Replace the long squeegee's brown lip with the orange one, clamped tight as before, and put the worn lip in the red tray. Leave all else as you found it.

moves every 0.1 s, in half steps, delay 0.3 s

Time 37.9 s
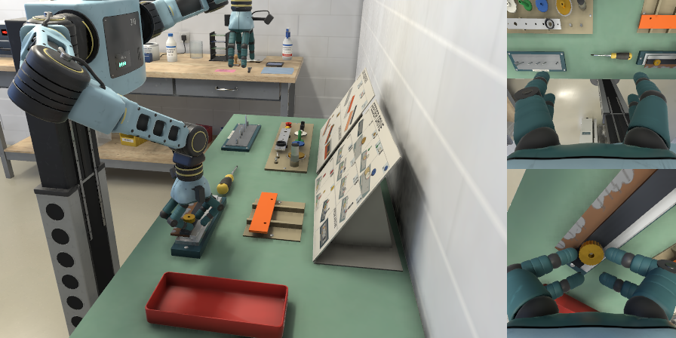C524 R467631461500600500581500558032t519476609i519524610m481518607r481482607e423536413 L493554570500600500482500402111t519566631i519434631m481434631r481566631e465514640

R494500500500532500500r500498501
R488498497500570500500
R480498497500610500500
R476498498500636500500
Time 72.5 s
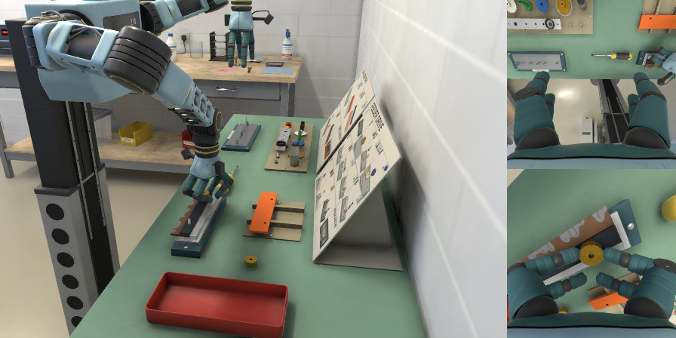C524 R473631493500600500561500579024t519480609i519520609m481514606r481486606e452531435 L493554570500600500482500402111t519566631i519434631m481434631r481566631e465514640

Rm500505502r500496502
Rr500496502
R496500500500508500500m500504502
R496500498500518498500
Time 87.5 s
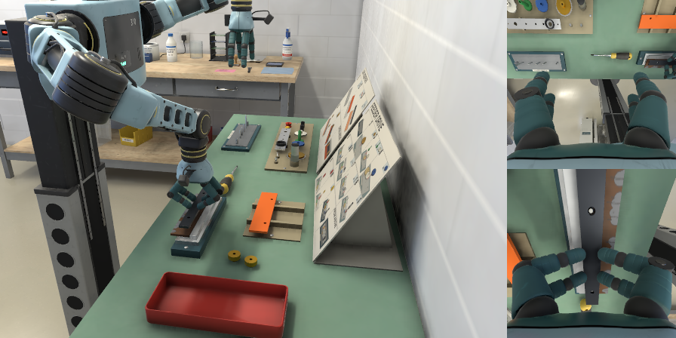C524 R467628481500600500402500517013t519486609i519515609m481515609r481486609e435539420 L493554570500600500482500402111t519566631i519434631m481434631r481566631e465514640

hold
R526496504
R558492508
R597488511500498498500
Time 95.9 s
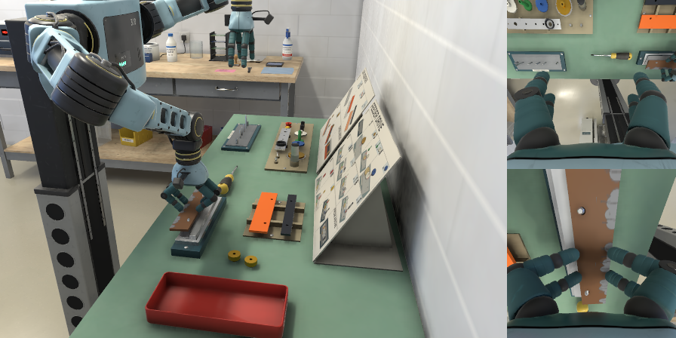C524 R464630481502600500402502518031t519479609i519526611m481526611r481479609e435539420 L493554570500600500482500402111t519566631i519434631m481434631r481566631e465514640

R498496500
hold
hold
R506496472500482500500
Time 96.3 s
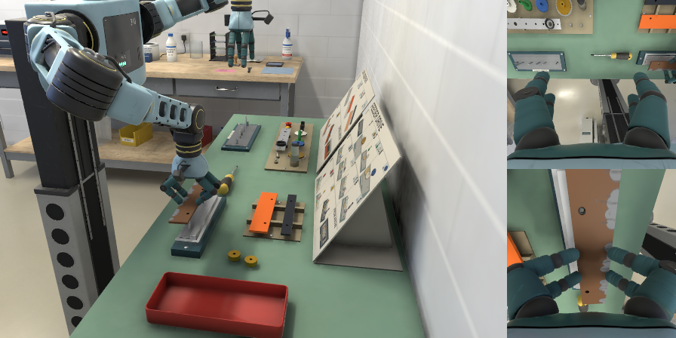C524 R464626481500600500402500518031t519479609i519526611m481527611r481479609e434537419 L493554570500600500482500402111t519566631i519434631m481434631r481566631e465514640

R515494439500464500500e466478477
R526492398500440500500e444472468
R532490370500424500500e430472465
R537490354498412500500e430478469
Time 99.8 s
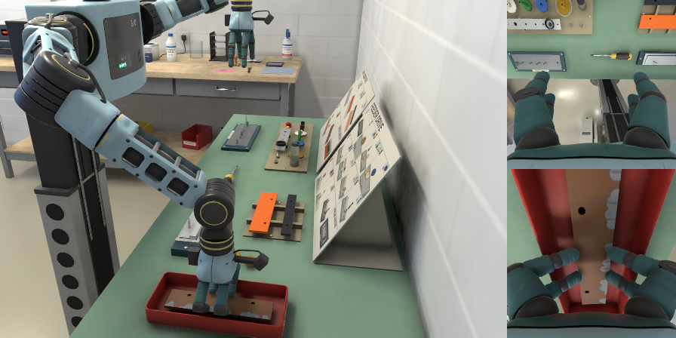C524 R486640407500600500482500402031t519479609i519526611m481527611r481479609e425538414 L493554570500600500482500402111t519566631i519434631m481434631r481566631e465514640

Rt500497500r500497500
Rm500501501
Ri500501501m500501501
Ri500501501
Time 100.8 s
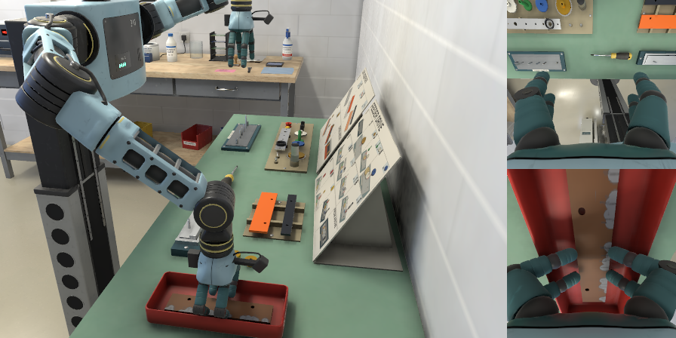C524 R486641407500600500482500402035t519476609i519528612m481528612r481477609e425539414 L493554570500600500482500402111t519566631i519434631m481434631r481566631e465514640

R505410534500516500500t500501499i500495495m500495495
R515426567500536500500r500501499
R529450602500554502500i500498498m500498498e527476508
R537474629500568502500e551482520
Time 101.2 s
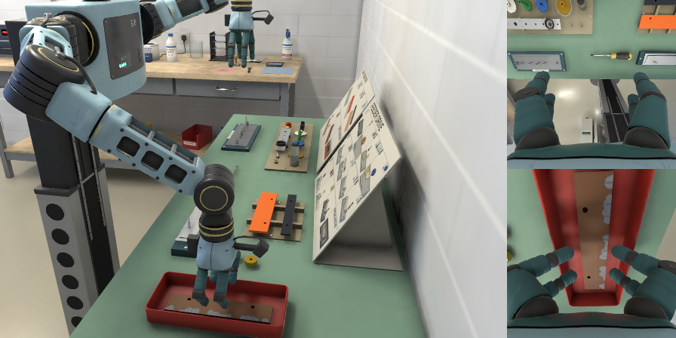C524 R486631408500600500481500402043t519472613i519531615m481532616r481472612e421535412 L493554570499600500482500402111t519566631i519434631m481434631r481566631e465514640

R542490643500576500500e568488527
R539498651500580500500e576494536
R539500651502582498500
R539498651502582498500
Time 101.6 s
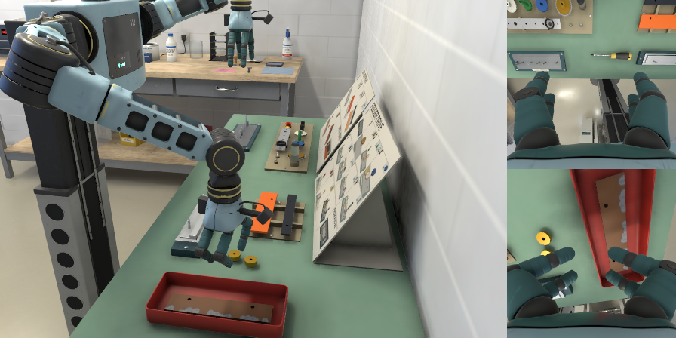C524 R490621422500600499456499410038t519473611i519527612m481527612r481473612e422530412 L493553570500600500482500402111t519566631i519434631m481434631r481566631e465514640

R539498651502582498500
R539498649502582500500
R539500649502582500500
R539500649502582500500e586508591
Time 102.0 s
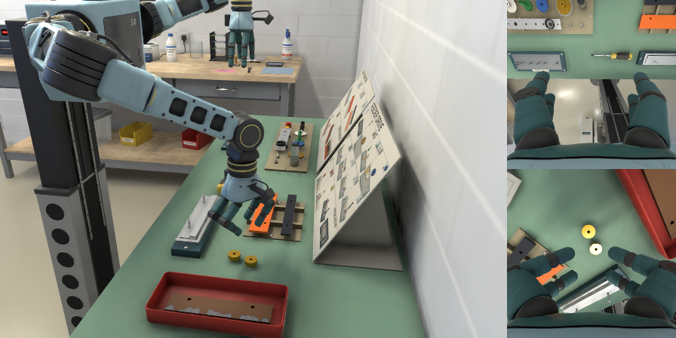C524 R497621448500600499420500441038t519473611i519527612m481527612r481473611e435530419 L493554570500600500482500402111t519566631i519434631m481434631r481566631e465514640

R536506639500576498500e577512594
R531520621500566498500
R522538588500548498500
R510554549
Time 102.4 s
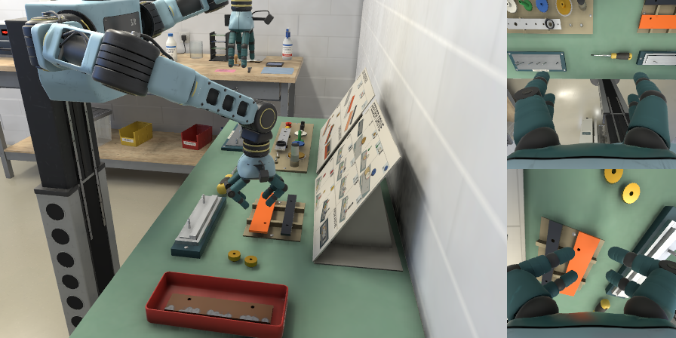C524 R504621473499600499401499485038t519473611i519527612m481527612r481473611e450531432 L493554570500600500482500402111t519566631i519434631m481434631r481566631e465514640

R503552518
R498534500
hold
hold
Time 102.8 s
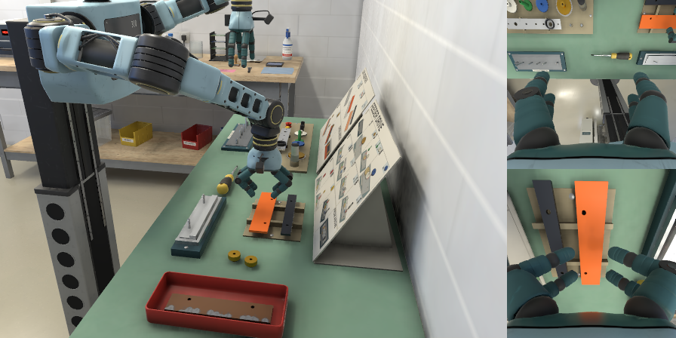C524 R508627491499600499401499517038t519473611i519527612m481527612r481473611e458535445 L493554570500600500482500402111t519566631i519434631m481434631r481566631e465514640

hold
hold
hold
hold
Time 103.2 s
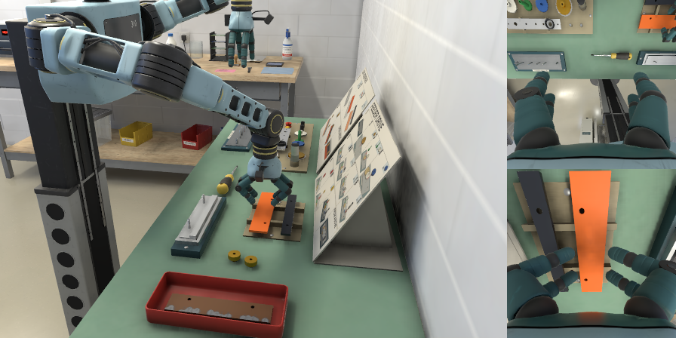C524 R508631491500600499402500517038t519473611i519527612m481527612r481473611e459538446 L493554570500600500482500402111t519566631i519434631m481434631r481566631e465514640

hold
R498500498
hold
hold
R496498498
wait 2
R498516502502502500500
R500530502
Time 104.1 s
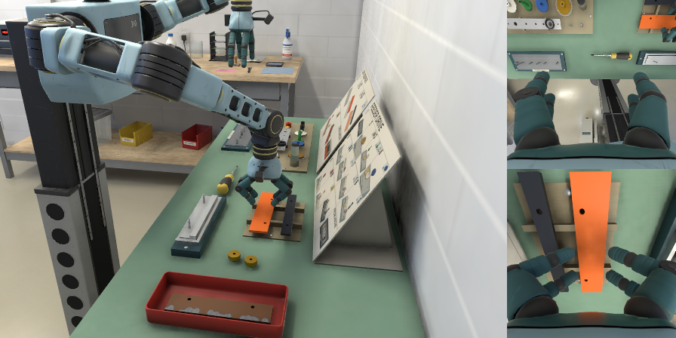C524 R509631491500600499401500517038t519473611i519527612m481527612r481473611e459538446 L493554570500600500482500402111t519566631i519434631m481434631r481566631e465514640

R498540502
R500536500
R498526500500500498500
hold
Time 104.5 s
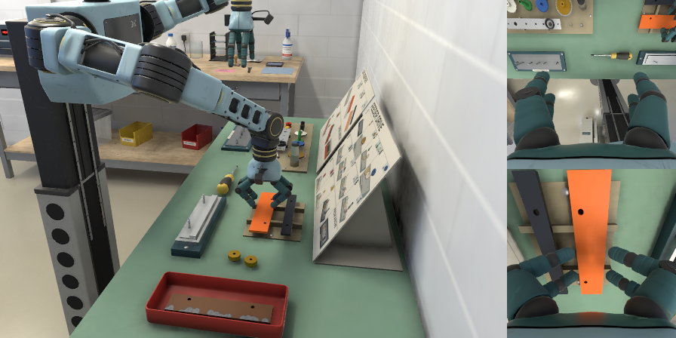C524 R508633491500600500402500518038t519473611i519527612m481527612r481473611e459540447 L493554570500600500482500402111t519566631i519434631m481434631r481566631e465514640

hold
hold
hold
Rr500503498
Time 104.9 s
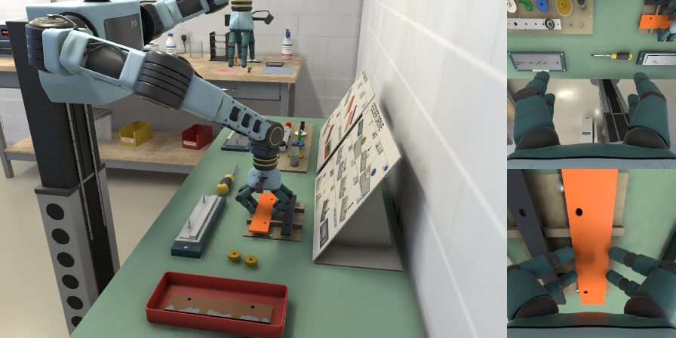C524 R509638491500600500402500518038t519473611i519527612m481527612r481473611e459543448 L493554570500600500482500402111t519566631i519434631m481434631r481566631e465514640

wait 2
Rr500503499
Rr500504499
Rr500504499
hold
Rt500503498i500495498m500495498r500505497
hold
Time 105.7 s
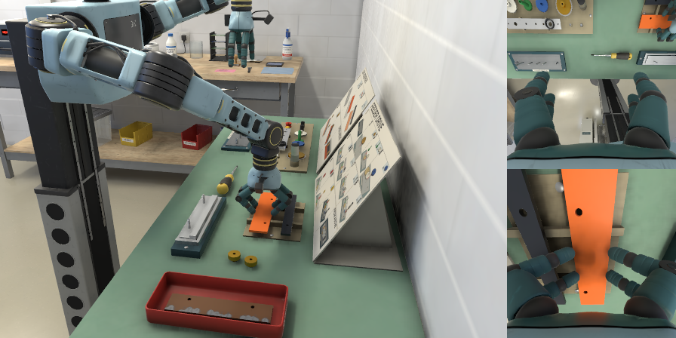C524 R509638491500600500402500518038t519473611i519527612m481527612r481477609e459543448 L493554570500600500482500402111t519566631i519434631m481434631r481566631e465514640

Rt500503499i500495498
Ri500496499m500495499
Rt500503498i500495497m500495497r500508496
Rt500503498i500494497m500494497r500509496
Rt500503498m500493497r500510496
Rt500504498i500493496m500492496r500511495
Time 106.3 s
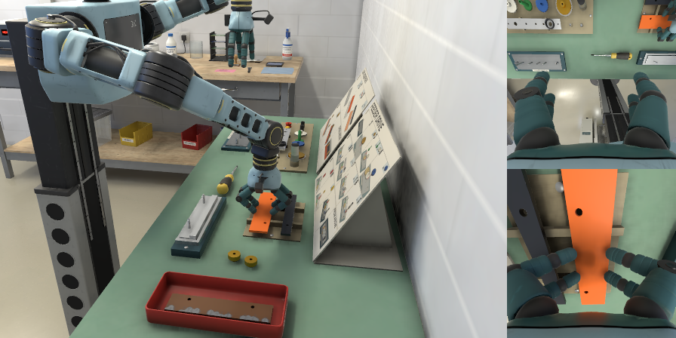C524 R509638491500600500402500518032t519476610i519524610m481525610r481477609e459543448 L493554570500600500482500402111t519566631i519434631m481434631r481566631e465514640

R496494500i500492496
R496484500m500491495r500512494
R496460498t500505497i500491495m500490495
R492434497i500490494m500489494r500513493
R472416494t500506497i500489494r500514493
R447416488m500488494
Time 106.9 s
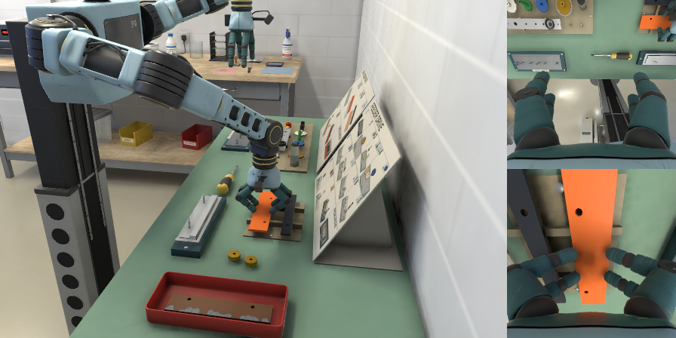C524 R508637491500600500402500518031t519476609i519524610m481525610r481477609e459542448 L493554570499600500482500402111t519566631i519434631m481434631r481566631e465514640

R407436479i500488494m500487493r500515492
R376462473
R352482467e437470425
R344494466e431478427
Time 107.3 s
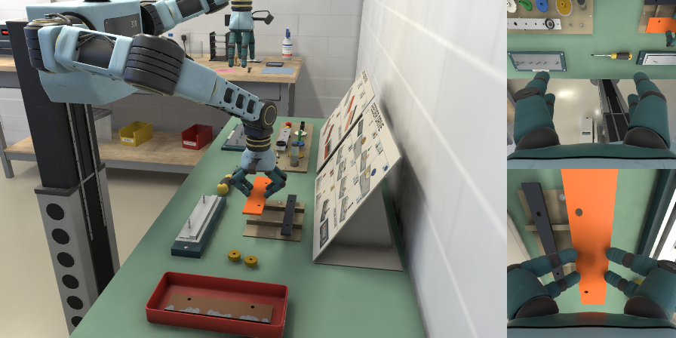C524 R503624490501600500402501518031t519476609i519524610m481525610r481477609e457534442 L493554570499600500482500402111t519566631i519434631m481434631r481566631e465514640

R352498469e432488437
R370502474e430512441
R405512483e449526460
R441522490
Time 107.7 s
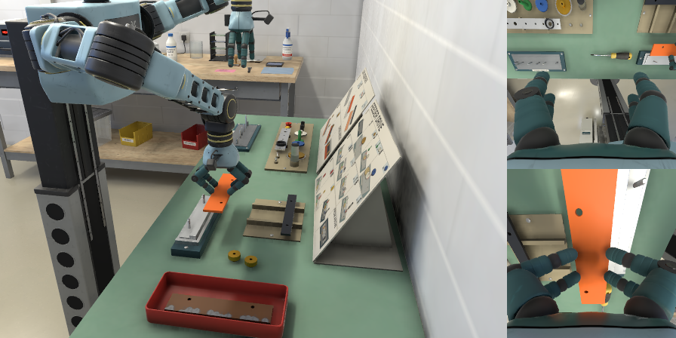C524 R480621484502600500402502518031t519476609i519524610m481525610r481477609e446528428 L493553570499600500482500402111t519566631i519434631m481434631r481566631e465515640

R472530494
R488534497e500528502
R496524500
R496512502
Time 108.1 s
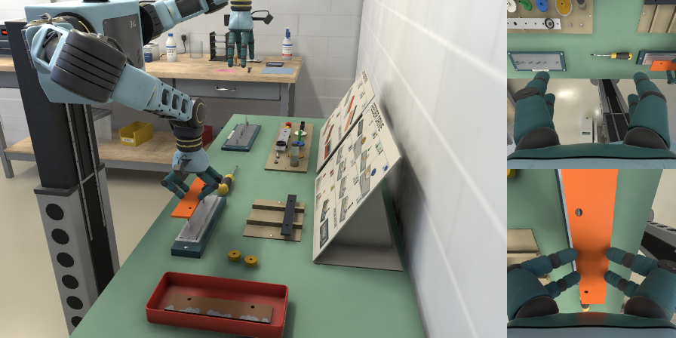C524 R464623481501600500402501518031t519476609i519524610m481525610r481477609e437531420 L492553570500600500482500402111t519566631i519434631m481434631r481566631e465514640

hold
hold
hold
hold
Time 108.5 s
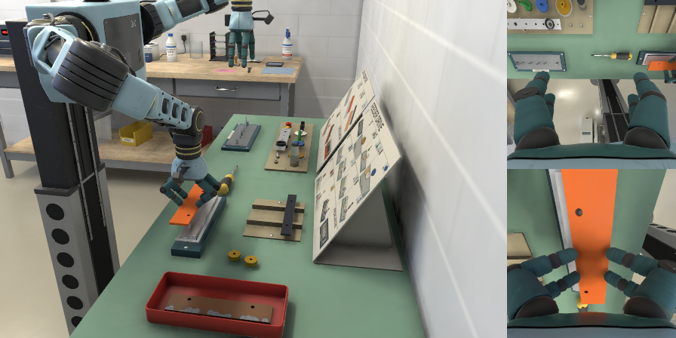C524 R464627481500600500402500518031t519476609i519524610m481525610r481477609e436534420 L493554570500600500482500402111t519566631i519434631m481434631r481566631e465514640

R500502500500502500500
R500506502500504502500
R498510502
R498510502
R498508500
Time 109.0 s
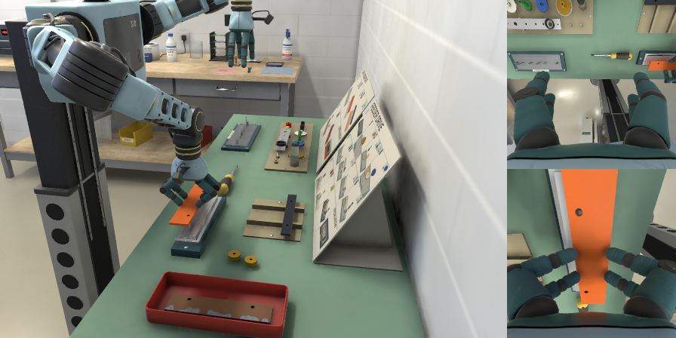C524 R464627481500600500402500519031t519476609i519524610m481525610r481477609e436534420 L493554570500600500482500402111t519566631i519434631m481434631r481566631e465514640

R498504500
hold
hold
R498512500
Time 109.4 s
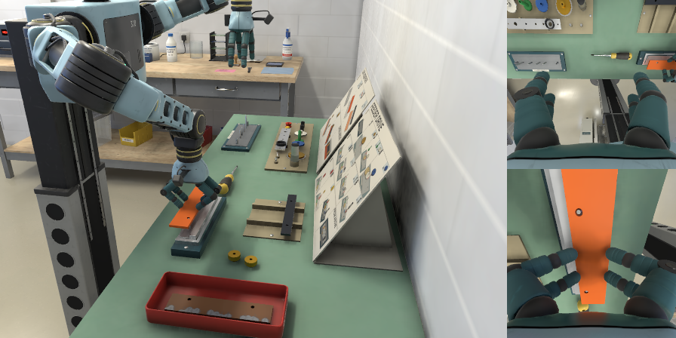C524 R464629481499600500402499520031t519476609i519524610m481525610r481477609e437535421 L493554570500600500482500402111t519566631i519434631m481434631r481566631e465514640

R498522500
R498528500
R498524500
R498516500
Rt500505498i500491496m500490495r500512494
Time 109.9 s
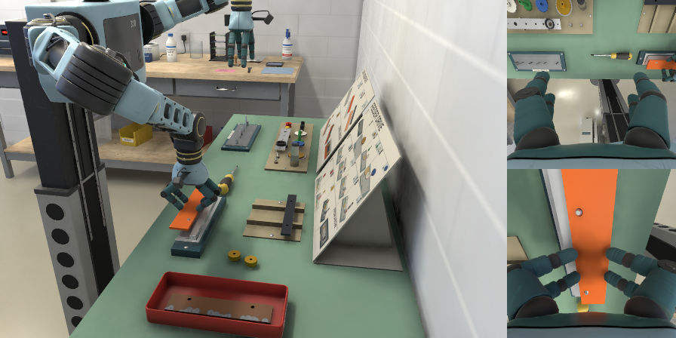C524 R464631481499600500402499520031t519476609i519524610m481525610r481477609e438536421 L493554570500600500482500402111t519566631i519434631m481434631r481566631e465514640

Rt500502499i500497498m500497498r500504498
R496498500t500499500i500501500m500501500r500499500
Rt500497501i500502502m500502502r500497501
hold
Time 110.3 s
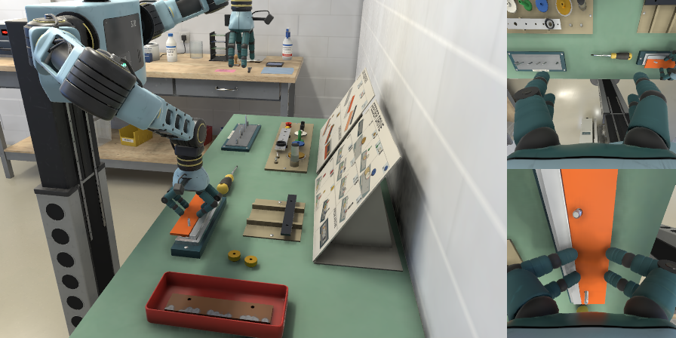C524 R464634481500600500402499520031t519477609i519524610m481525610r481477609e438538422 L493554570500600500482500402111t519566631i519434631m481434631r481566631e465514640

R498498500t500497502i500501501m500501501r500496502
hold
Rr500497502
Rm500499499
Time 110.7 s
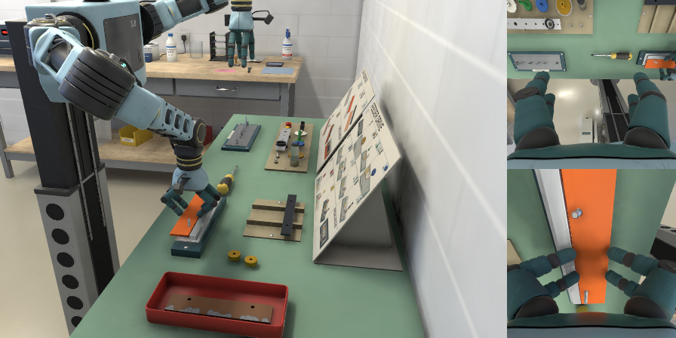C524 R464634481499600500402499520035t519475610i519526611m481527612r481475610e438538422 L493554570500600500482500402111t519566631i519434631m481434631r481566631e465514640

R500484500t500503499i500498498m500498498r500503499
R500456500r500503498
R516434503500500498500t500503498i500498498m500497498r500503498
R548428506498498498500t500500499m500499499r500501499
R587444510t500501499m500498499e538470527
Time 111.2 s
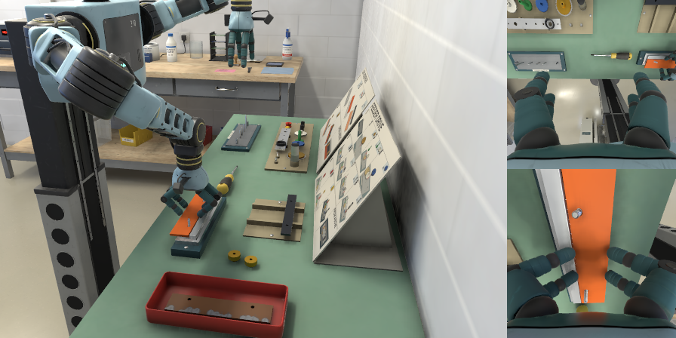C524 R464633481500600500402499520036t519474611i519526611m481526611r481474611e438537421 L493554570500600500482500402111t519566631i519434631m481434631r481566631e465514640

R625468515i500499500m500499500r500501500e563480549
R649486517500498500500t500501500
R661496518
R663496518500496498500
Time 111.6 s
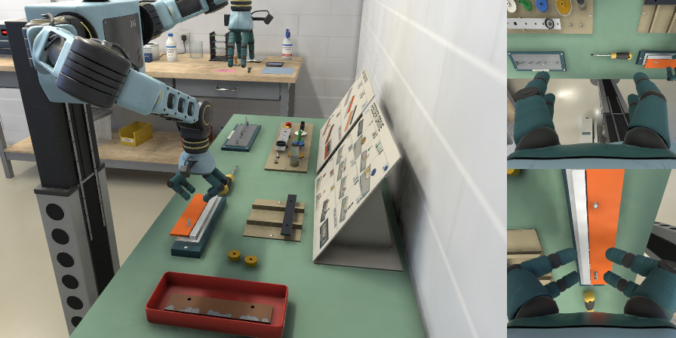C524 R471622481500600500402500519031t519476609i519524609m481524609r481476609e439532422 L492553570500600500482500402111t519566631i519434631m481434631r481566631e465514640

R661498518
R651504517
R635516516500498496500
R603536514
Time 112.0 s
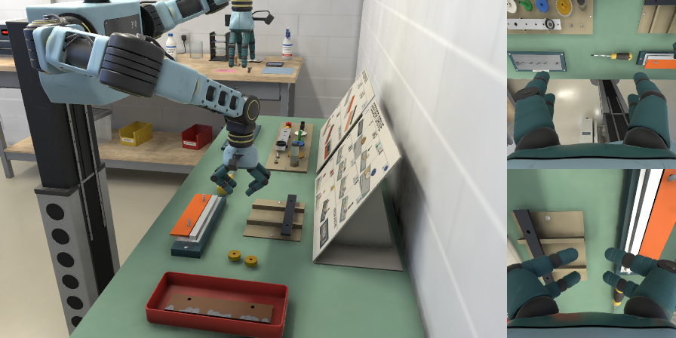C524 R497621485499600499402499518030t519477609i519523609m481523609r481477609e451533434 L493554570500600500482500402111t519566631i519434631m481434631r481566631e465515640

R560556506
R522558502
R502538496
hold
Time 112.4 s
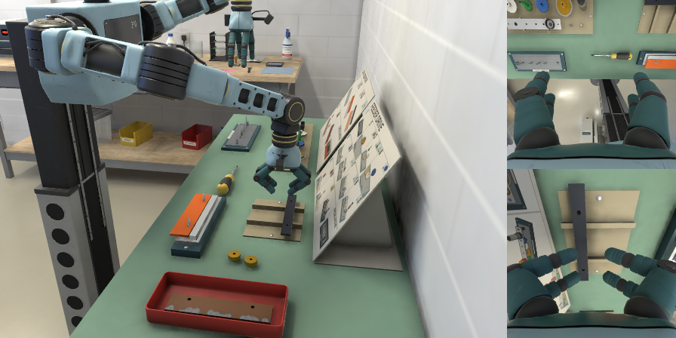C524 R522623488499600500401499517030t519477609i519523609m481523609r481477609e461540451 L493554570500600500482500402111t519566631i519434631m481434631r481566631e465514640

R496504496
R496502498500500500500
hold
hold
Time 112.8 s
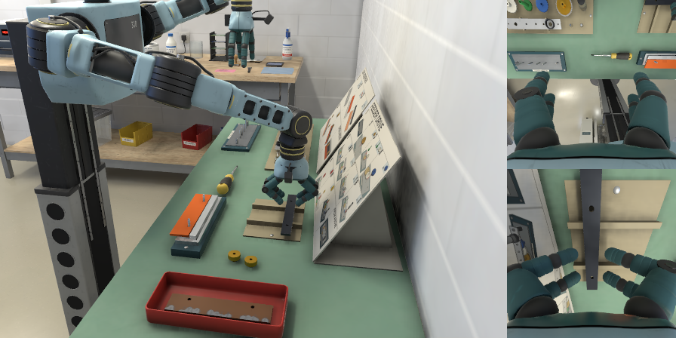C524 R525630488500600500401500516030t519477609i519523609m481523609r481477609e462545456 L493554570500600500482500402111t519566631i519434631m481434631r481566631e465515640

R498516498
R496532498
R496542498
R496540500
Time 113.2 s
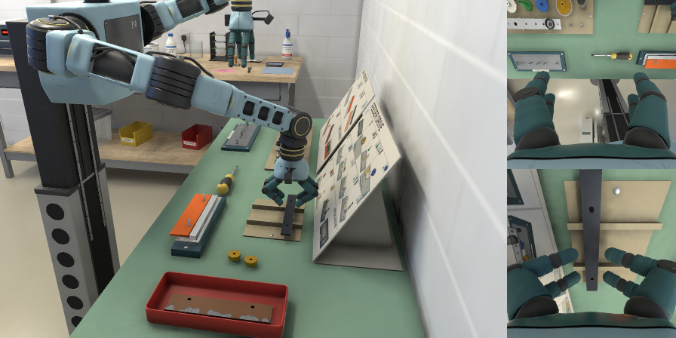C524 R525631488500600500401500516030t519477609i519523609m481523609r481477609e462545456 L493554570500600500482500402111t519566631i519434631m481434631r481566631e465515640

R498526500
R496512500
hold
R496500498
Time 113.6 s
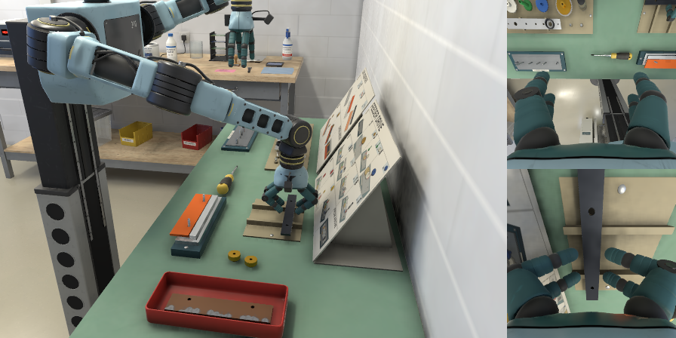C524 R525637488500600500401500516030t519477609i519523609m481523609r481477609e461549459 L493554570500600500482500402111t519566631i519434631m481434631r481566631e465515640

hold
Rt500505500i500495500m500495500r500505500
hold
Rt500505500i500495500m500495500r500505500
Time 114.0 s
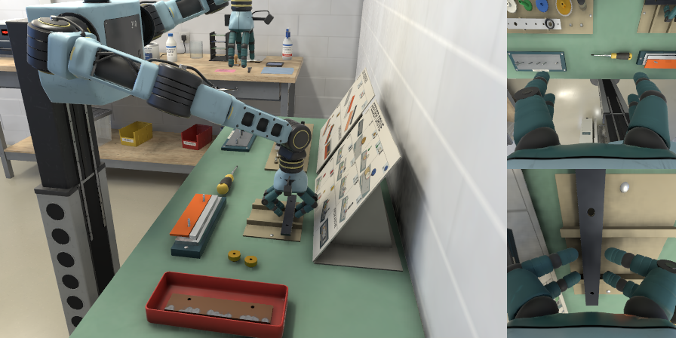C524 R525639488500600500401500516030t519477609i519523609m481523609r481477609e461550460 L493554570500600500482500402111t519566631i519434631m481434631r481566631e465515640

Rt500505500i500495500m500495500r500505500
Rt500505500i500495500m500495500r500505500
Rt500505500i500495500m500495500r500505500
Rt500501500i500499500m500499500r500501500
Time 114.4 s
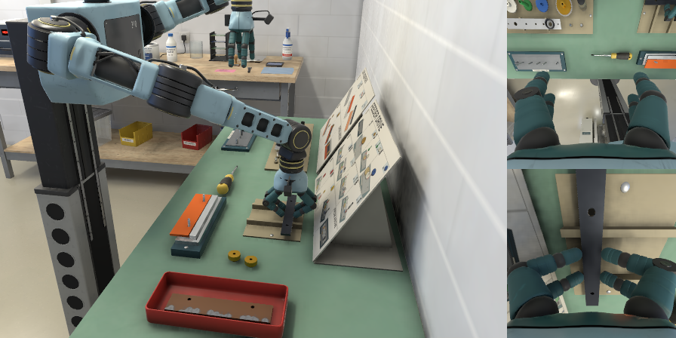C524 R525639488500600500401500516020t519482609i519518609m481518609r481482609e461550460 L493554570500600500482500402111t519566631i519434631m481434631r481566631e465515640

Rt500502499i500496498m500496498r500504498
Rt500503497i500495496m500495496r500505496
Rt500504497i500494496m500494496r500506496
Rt500505497i500493496m500493496r500507496
Rr500507496
Ri500492495m500492495r500508495
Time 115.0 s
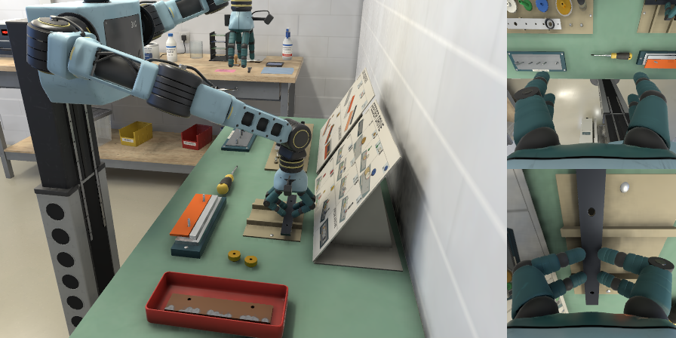C524 R525638488500600500401500516013t519486609i519515609m481515609r481486609e461550460 L493554570500600500482500402111t519566631i519434631m481434631r481566631e465515640

Rt500506497i500491495m500491495
hold
R496498500
R496492500t500506496i500491494m500491494r500509494
R496474500
R496446498
R482422497
R460412493
R426424491e474434418
R391448486
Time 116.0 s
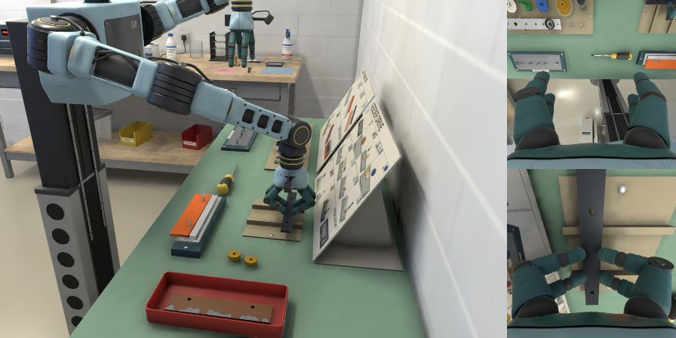C524 R525635488500600500401500516013t519486609i519515609m481515609r481486609e461548458 L493554570499600500482500402111t519566631i519434631m481434631r481566631e465515640

R361472482
R343488480
R339496480502502502500
R339498482
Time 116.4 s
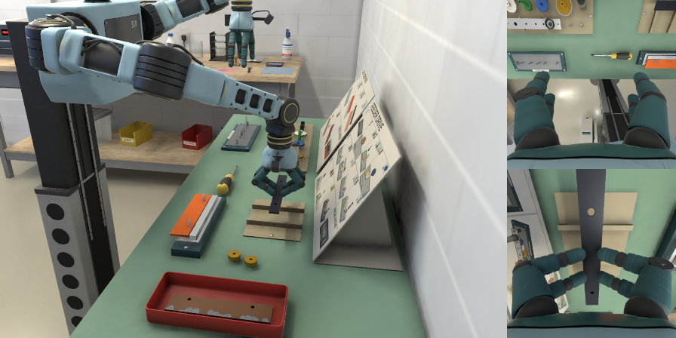C524 R515622487501600499401501516013t519486609i519515609m481515609r481486609e458537444 L493554570499600500482500402111t519566631i519434631m481434631r481566631e465514640

R345500483e433488435
R357500485e438492447
R387506488e451500462
R424516492e470506478
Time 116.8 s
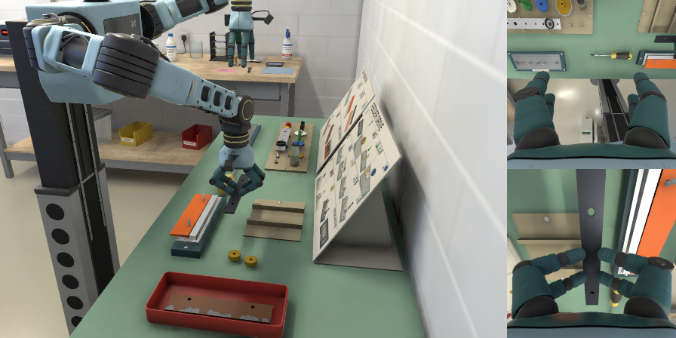C524 R489621483502600500401502517013t519486609i519515609m481515609r481486609e446532428 L493554570499600500482500402111t519566631i519434631m481434631r481566631e465514640

R458528497
R480534499
R492530499500500502500
hold
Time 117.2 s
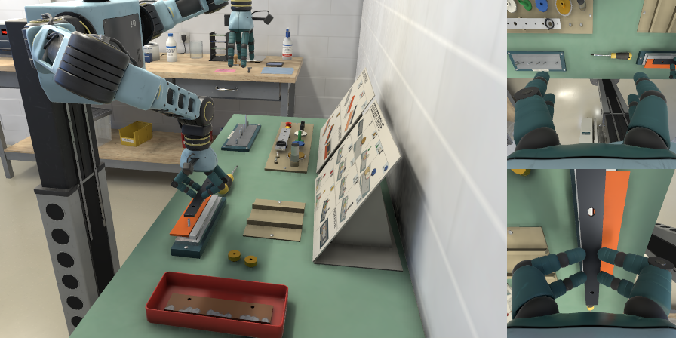C524 R469622481501600500401501517013t519486609i519515609m481515609r481486609e437531420 L492554570500600500482500402111t519566631i519434631m481434631r481566631e465514640

hold
hold
hold
hold
